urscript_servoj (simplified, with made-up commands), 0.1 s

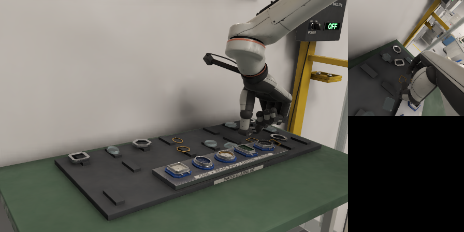R joints -39 36 93 -62 74 101, 601 268 31, 0 1 -100, 51 -86 -1, 16, tips 24 40 155, 24 93 156, 9 61 106, -14 57 94, -31 55 85. Torso joints 523. Base. Camera -233 759 370, 91 -28 -30, -28 -96 5
servoj([-0.6803, 0.6346, 1.6225, -1.0813, 1.3000, 1.7550])
rq_move(225)
set_thumb([0.024, 0.040, 0.155])
set_index([0.024, 0.093, 0.156])
set_middle([0.009, 0.061, 0.106])
set_ring([-0.014, 0.057, 0.094])
set_little([-0.031, 0.055, 0.085])
set_torso([0.523])
set_base([0.000, 0.000, 0.0000])

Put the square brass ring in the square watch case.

servoj([-0.6816, 0.6464, 1.6112, -1.0898, 1.3127, 1.7522])
set_ring([-0.014, 0.057, 0.093])
set_little([-0.030, 0.056, 0.084])
set_base([0.000, 0.000, -0.0003])
